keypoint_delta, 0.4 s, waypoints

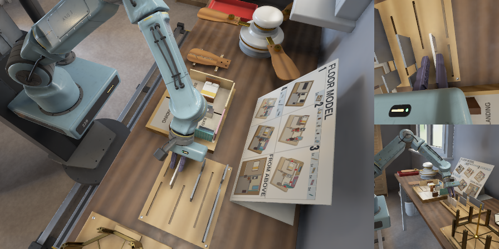R -34 601 209, -21 82 -53, -93 0 37, 14. Base. Camera 688, 0 87 50, 100 0 0

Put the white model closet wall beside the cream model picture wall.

R503530499501500499501501499 B500500500
